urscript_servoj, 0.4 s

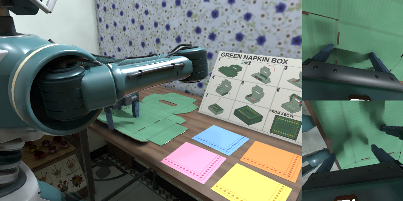R joints 94 19 -101 116 86 -80 7, 346 -19 39, 6 0 -100, 100 0 6, 110. L joints 82 28 -90 98 81 -86 69, 452 81 15, 2 0 -100, -3 -100 0, 110. Torso joints 327. Base. Camera -129 -625 421, 67 64 -37, 69 -73 -1
servoj([1.6394, 0.3374, -1.7603, 2.0227, 1.5015, -1.4039, 0.1236]) # right
rq_move(0) # right
servoj([1.4255, 0.4847, -1.5785, 1.7028, 1.4201, -1.5089, 1.1979]) # left
rq_move(1) # left
set_torso([0.327])
set_base([0.000, 0.000, 0.0000])

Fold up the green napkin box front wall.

servoj([1.6284, 0.3620, -1.7698, 2.0609, 1.4874, -1.4018, 0.1478]) # right
servoj([1.4105, 0.4694, -1.6080, 1.6865, 1.3994, -1.5118, 1.1890]) # left
rq_move(0) # left
set_torso([0.326])
set_base([0.000, 0.000, 0.0001])
